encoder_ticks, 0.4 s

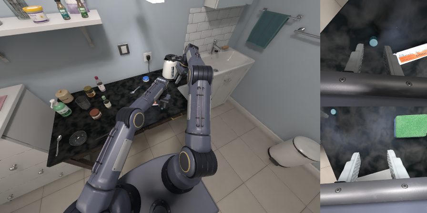R joints 17 50 -24 37 20 91 71, 597 -430 183, 7 33 -94, 98 -22 0, 47. L joints -44 91 7 23 -21 80 4, 504 -269 56, 2 -3 -100, 73 69 0, 34. Torso joints 458. Camera 42 -35 705, 56 -26 -79, -43 -90 0
2236,2622,1779,2471,2272,3079,2861,47,1546,3082,2129,2306,1804,2956,2096,34,458

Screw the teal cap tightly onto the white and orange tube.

2236,2621,1780,2471,2272,3079,2861,47,1554,3115,2125,2309,1803,2917,2097,34,458
